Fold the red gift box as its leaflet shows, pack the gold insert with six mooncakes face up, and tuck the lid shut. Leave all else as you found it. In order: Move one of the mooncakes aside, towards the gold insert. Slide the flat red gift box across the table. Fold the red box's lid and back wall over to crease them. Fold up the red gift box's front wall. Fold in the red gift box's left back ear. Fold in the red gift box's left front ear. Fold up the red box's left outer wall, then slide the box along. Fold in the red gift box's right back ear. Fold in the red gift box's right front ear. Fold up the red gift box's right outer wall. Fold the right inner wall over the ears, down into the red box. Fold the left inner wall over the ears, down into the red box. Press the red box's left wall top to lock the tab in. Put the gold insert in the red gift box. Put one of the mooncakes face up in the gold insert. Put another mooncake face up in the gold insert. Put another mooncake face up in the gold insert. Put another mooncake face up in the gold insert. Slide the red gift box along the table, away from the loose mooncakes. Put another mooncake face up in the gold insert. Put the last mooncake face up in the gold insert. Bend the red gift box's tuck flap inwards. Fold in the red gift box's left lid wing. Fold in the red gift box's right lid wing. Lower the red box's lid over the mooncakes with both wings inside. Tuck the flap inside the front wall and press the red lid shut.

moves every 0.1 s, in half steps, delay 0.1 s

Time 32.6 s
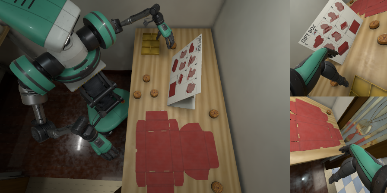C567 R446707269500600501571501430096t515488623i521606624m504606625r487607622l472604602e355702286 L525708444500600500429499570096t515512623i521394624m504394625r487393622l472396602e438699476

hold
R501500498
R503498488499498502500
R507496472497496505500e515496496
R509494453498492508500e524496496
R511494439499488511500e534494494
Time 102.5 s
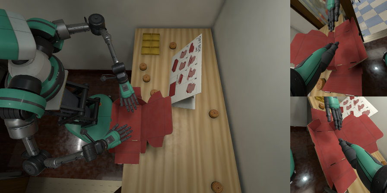C567 R448721278490599506580504560027t555604575i526641600m504650606r482645597l460623585e358702247 L462724342500600506468495594030t556396575i527357597m505346602r482355597l460378585e422664439

R542498416495532520500 L504582431503506495500
R559506428496532518500 L503588448503504495500
R576514452496532518500 L499564471
R589520476496532518500
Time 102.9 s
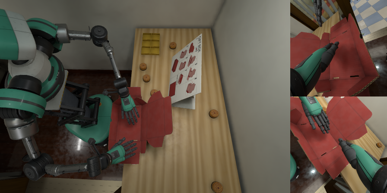C567 R455720261478597507590517541027t555604575i526641600m504650606r482645597l460623585e366696243 L463738327502600509471492595030t556396575i527357597m505346602r482355597l460378585e424672423

R595524492496532518500
R591524499495530515500
R562516501496520509500 L499502502
hold
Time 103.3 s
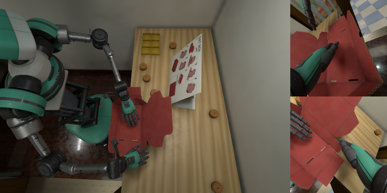C567 R472724257467594511593530520027t555604575i526641600m504650606r482645597l460623585e385693247 L463742326503600509471493596030t556396575i527357597m505346602r482355597l460378585e424673421

hold
hold
hold
hold
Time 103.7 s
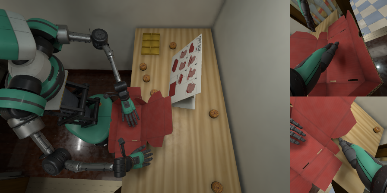C567 R475725257467594512593531517027t555604575i526641600m504650606r482645597l460623585e388692249 L463742326503600509471493596030t556396575i527357597m505346602r482355597l460378585e424673421

hold
R502500501 L498500504
Le501492503
R501500503
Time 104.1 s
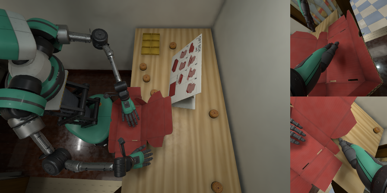C567 R475726257467594511594531517027t555604575i526641600m504650606r482645597l460623585e388692249 L463742326503600509471493596030t556396575i527357597m505346602r482355597l460378585e424673421

L500498500
hold
hold
R494522499 L487522500
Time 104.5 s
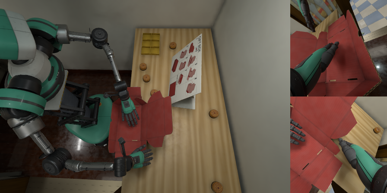C567 R476726258467594511594531517027t555604575i526641600m504650606r482645597l460623585e389692249 L463742326503600509471493596030t556396575i527357597m505346602r482355597l460378585e424672421

R487546498 L474544503
R483562499502498501500m500499500 L473558514
R480556499m500503496 L486548520
R463538504500496500500m500504495 L493534519
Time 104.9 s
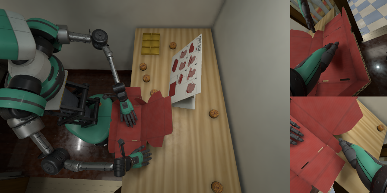C567 R473734257467593512593531518026t555604575i526641600m504648608r482645597l460623585e386695249 L460749327504600507471494596032t556396575i527356596m504343597r482355597l460378585e423676422

R441518507500494500500 Lm501504505
R431492514500488500500 L497518507m501507509r501502503
R431478525501484503500i503499501 Lm500508510r501503503
R445474545499478506500i504496504e469502490 L499516506509500504500i500504505m500509511r500503504
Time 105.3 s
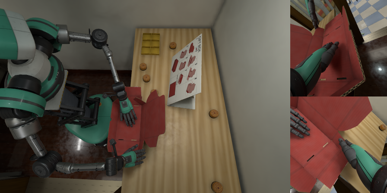C567 R463735259469595510594528521029t555604575i521646594m504650606r482645597l460623585e376696246 L459751328505600504472498596034t556396575i527354593m504341594r482353595l460378585e422678425

R463480564499478506500i505496504 Li500504505m500510512
R484490575499486506500i506499499 Li500505506m501511513r501503504
R501492573500500504500i506502496 Lm501512514
R510502567501508503500i507502496 Li500506507m501512514r501504504
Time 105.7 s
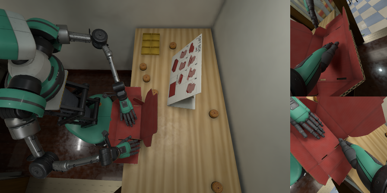C567 R457731270466594507591530530027t555604575i524641600m504650606r482645597l460623585e371697245 L459751328505600503472499596033t556396575i527354594m504342595r482354596l460378585e422678425

R513506553502510501500i506502496 Lm500513515
R490492506502494496500 Li500506507m501512513r500503503
R464474459504476491500i501502497 Lm501513514
R440470427503466488500i500503497 Lm501514515
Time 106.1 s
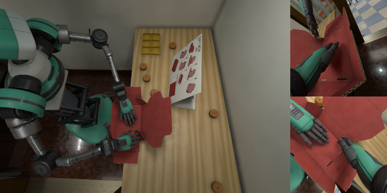C567 R456730277467594508591529529028t555604575i530643595m504650606r482645597l460623585e373699247 L459750328505600503472499596032t556396575i527356596m504343597r483355597l460378585e422678425

R431476421504466486500i497500501e420482473 Li499506507
R422490421504470486500i497501500e411496491 Lm500514515
R415500422504476486500i497498504e405510508 Lm501515516
R406508431503480488500i499499502e404518521 Lm501516516
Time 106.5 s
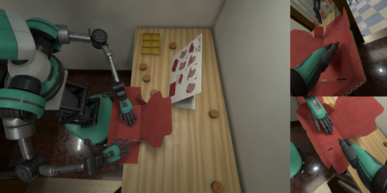C567 R442726261476597505585519550029t555604575i528645594m504650606r482645597l460623585e357696242 L459750328505600503472499596031t556396575i527356597m504344598r482356598l460378585e422678425

R399512443502482490500 Li500506506m501517517r500501501
R391512464502484492500
R385514481501486494500 Li500505505m501518517
R382514492500486496500 Li500505505
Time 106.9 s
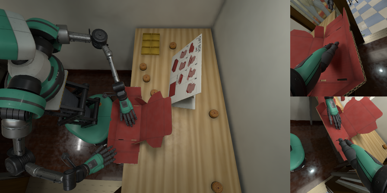C567 R422728251484599504580511559028t555604575i527644596m504650606r482645597l460623585e338700248 L459750328505600502472499596031t556396575i527357597m504344599r482356598l460378585e422678425

R387518495500486496500 Lm501519518
R427538496 Lm501519518
R470560499 Lm501520518r500499499
R498574499 Li500504504m501520518
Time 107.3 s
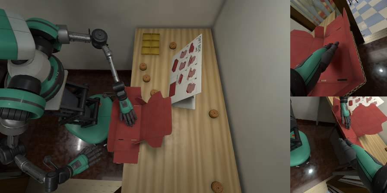C567 R404733250488599502575508565028t555604575i527644596m504650606r482645597l460623585e320702260 L459750328505600502472499596030t556396575i527357598m504345600r482356599l460378585e422678425

R509572500 Lm501520519
R532554502 Lm501521519
R562532505 Lm501521519
R580510505
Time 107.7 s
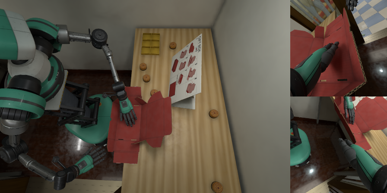C567 R407746250486599503575509565028t555604575i527644596m504650606r482645597l460623585e321704262 L459750328506600502472500596030t556396575i527358598m504345600r482355598l460378585e422678426

R582496506 Lm501522519
R575480514498496499500 Li500503503
R571468523498490499500m500499500 Lm501522519
R566464529500482500500m500504495 Lm501522519
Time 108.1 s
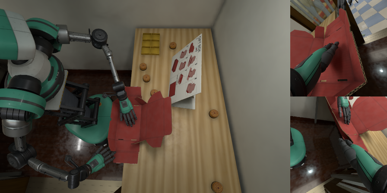C567 R422744252486599502574509566028t555604575i527644596m505650606r482644598l460623585e333705255 L459750328506600502472500596029t556396575i527358598m504346601r482355598l460378585e422678426

R561470531500476500500m500504495
R553476534501468498500i500501499 Li500502502m501523519
R543480536501464498500
R525486541501464498500 Li500501502m501523520
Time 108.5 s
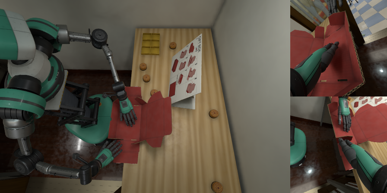C567 R434739258486599499561509579028t555604575i526642598m505650606r482645598l460623585e347703249 L459750327506600502472500596029t556396575i527358598m504346601r482355598l460378585e422678426

R509494542500470500500i501502498
R493500514502496501500i501502498
R485500480504522502500 Li499501501m501524520
R479502457506538501500 Lm501524521
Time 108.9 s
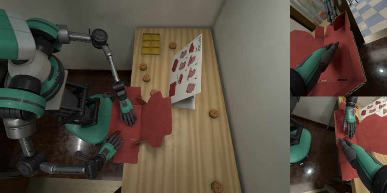C567 R435738263486599498551509585029t555604575i526645596m505650606r482645598l460623585e352702247 L459750328506600502472500596030t556396575i527357598m504345600r482355598l460378585e422678426

R476502453504540500500i501500499 Lm501525521
R466506455501538498500i501499500
R452512457495536496500i500499501 Li500501501
R435526460490534489500
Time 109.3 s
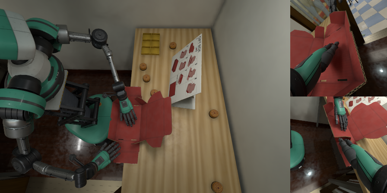C567 R429738254487599504572506569028t555604575i527644596m505650606r482645598l460623585e343704250 L459750328506600502472500596030t556396575i526357598m504346601r482355598l460378585e422678426

R424540464489530481500 Lm501526521
R424564473491522473500 Li500501500
R436584481493516468500e417524613
R469602492490510464500 Li500499500m502526521
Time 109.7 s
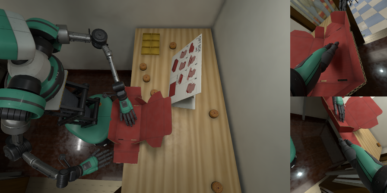C567 R415748247503600499584498554028t555604575i527643597m505650606r482645598l460623585e323707264 L459750328506600502472500596029t556396575i527358598m504346601r482355598l460378585e422678426

R501604498489506468500e480520575 Li500501502
R513572502490502480500e493508532 Li500499500
hold
R502504501498500499500 Li500499498m501526521
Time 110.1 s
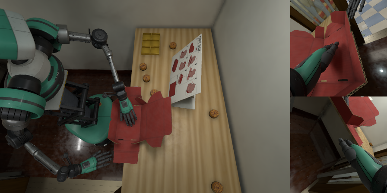C567 R414764246521598493585486551028t555604575i527643597m505650606r482645598l460623585e317711279 L459750327506600502472500596030t556396575i527357598m505346601r482355598l460378585e422678425

R502498501
Li500499498
R513500500 Li500499497m501527522
R535500501498502499500 Li500499497
R554500503495504497500 Li500499496
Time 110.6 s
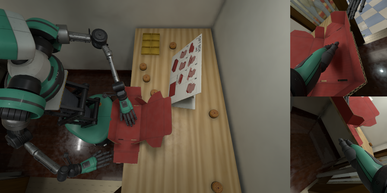C567 R414764246521598492585486551028t555604575i527643597m505650606r482645598l460623585e317711279 L459750327506600502472500596029t556396575i527358599m504346601r482355598l460378585e422678426

R560500504495504497500
R547488503 Li500499497
R527464499498502499500 Li500500501
R511444496 Li500500502
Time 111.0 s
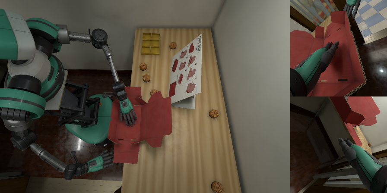C567 R424764247522597489586486549028t555604575i527643597m505650606r482645598l460623585e323714277 L459750328506600502472500596030t556396575i527357595m504346601r482355598l460378585e422678426

R503438495
R514446498502498501500 Lm502528522
R538460505504494502500
R550472511506490505500
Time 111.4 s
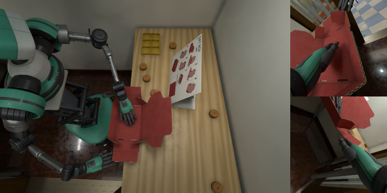C567 R426753246522597489586486549028t555604575i527643597m505650606r483644598l460623585e323712274 L459750328506600502472500596030t556396575i527357597m504346601r482355598l460378585e422678426

R546476515510488511500
R536476517511484519500i499503496
R525476518512482521500i499503496 Lm506527521
R517474524512480526500i499503497
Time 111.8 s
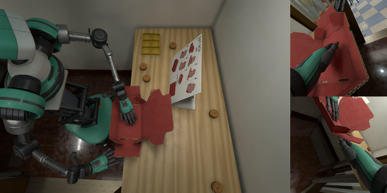C567 R434748249516599496582489556027t555604575i527642599m505650606r482645598l460623585e332712265 L460750328506600502471500596029t556396575i526357597m501347602r482355598l460378585e422678426

R516468532511478528500i500502498 Lm506527521
R519466540509478527500 Lm507526520
R517476548508480520500i502502498
R499492526507490512500 Lm507526520
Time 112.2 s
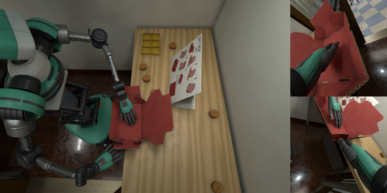C567 R437742255498600504575499567028t555604575i524642598m505650606r482645598l460623585e343708254 L460750328506600502471500596029t556396575i526357597m502347603r482355598l460378585e422678426

R469508481505508504500i503503496e477506511 Lm507526520
R438514448502520501500i504503495e440508524 Lm507525520
R416514453499520497500i504501498e418506537 Lm507525520
R405502472496514498500i503502498e409500543 L506524507
